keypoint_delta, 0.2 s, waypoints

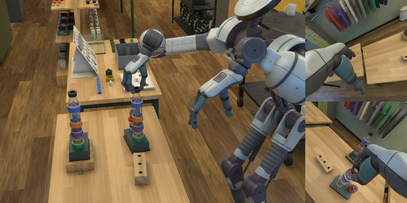R -88 780 1679, 3 100 -4, -88 1 -48, 29, tips 21 31 153, 34 81 154, 9 81 154. L 188 620 1106, -1 100 -1, 90 1 43, 119, tips 22 14 152, 30 -130 154, 6 -130 154. Base. Camera 1123, 0 45 89, 100 1 0

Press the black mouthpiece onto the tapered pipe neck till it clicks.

R499501500505501502497501498t500500500i500501500m500501500 L499500499501499502501502502 B501500500
